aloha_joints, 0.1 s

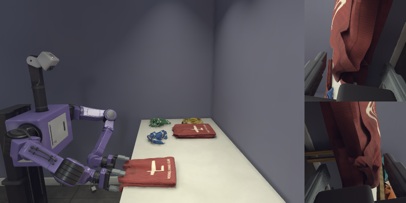R joints 74 23 52 115 -155 -121 75, 476 -66 796, 98 0 -21, 21 0 98, 90. L joints 79 26 46 118 -156 -120 80, 476 96 797, 98 0 -21, -21 0 -98, 90. Torso joints 702. Base. Camera 689 -1053 1456, -3 98 -21, 100 2 -3
[1.387, 0.451, 0.803, 2.056, -2.717, -2.097, 1.391, 0.96, 1.299, 0.403, 0.907, 2.000, -2.708, -2.120, 1.318, 0.96, 0.702, 0.000, 0.000, 0.000]

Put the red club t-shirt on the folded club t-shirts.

[1.469, 0.398, 0.756, 2.009, -2.674, -2.025, 1.417, 0.96, 1.385, 0.360, 0.861, 1.956, -2.664, -2.044, 1.338, 0.96, 0.702, 0.000, 0.000, 0.000]
